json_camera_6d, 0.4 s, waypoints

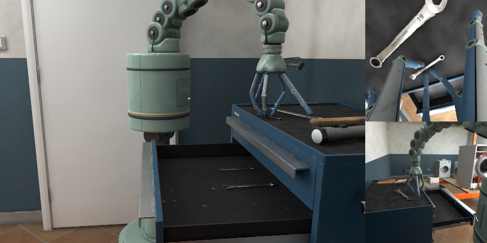R 287 -26 1044, 0 98 21, -92 8 -37, 21, tips 0 -17 191, 138 -45 166, 10 13 191, -10 13 191, -139 -45 165. Camera 400, 0 -98 -20
{"arm": {"position": [0.287, -0.026, 1.044], "rotation": [0.383, 0.190, -0.904, -0.924, 0.078, -0.375], "gripper": 0.021, "thumb": [0.000, -0.017, 0.191], "index": [0.138, -0.045, 0.166], "middle": [0.010, 0.013, 0.191], "ring": [-0.010, 0.013, 0.191], "little": [-0.139, -0.045, 0.165]}}

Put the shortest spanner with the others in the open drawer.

{"arm": {"position": [0.287, -0.026, 1.044], "rotation": [0.383, 0.189, -0.904, -0.924, 0.078, -0.375], "gripper": 0.010, "thumb": [0.000, -0.011, 0.191], "index": [0.138, -0.045, 0.166], "middle": [0.007, 0.009, 0.191], "ring": [-0.005, 0.008, 0.191], "little": [-0.138, -0.045, 0.165]}}
